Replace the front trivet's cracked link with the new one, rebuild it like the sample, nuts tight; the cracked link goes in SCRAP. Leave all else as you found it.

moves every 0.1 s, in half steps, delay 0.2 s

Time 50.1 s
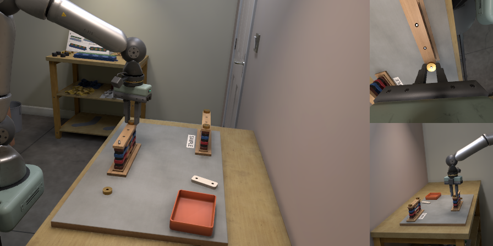C522 R463598484500600500400500509022e380509467

R500500500500390500500
R500500500500390500500
R500500500501392498500
R500500500501392498500
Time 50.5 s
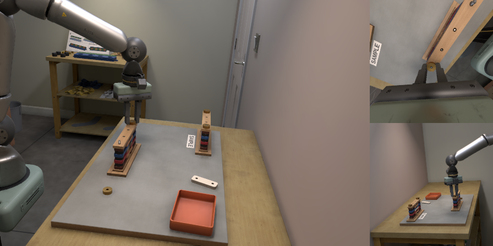C522 R463598484499600500427500432022e380509467

R500500500500400500500
R502500501500438500500
hold
R500500500500496500500
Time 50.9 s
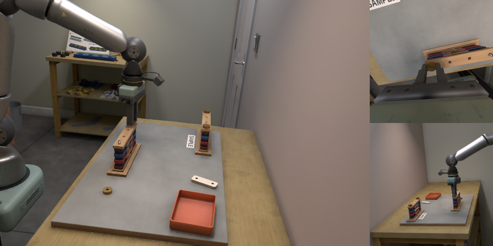C522 R463598484500600500494500400022e380509467

hold
hold
R500500500500500500510
R500500500500500500508
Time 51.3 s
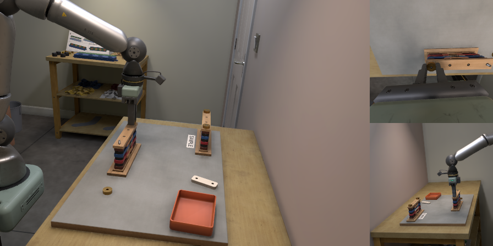C522 R463598484500600500498500400022e380509467

R500500500500508500500
R500500500500546500500
R500500500500584500500
R500500500500600500500
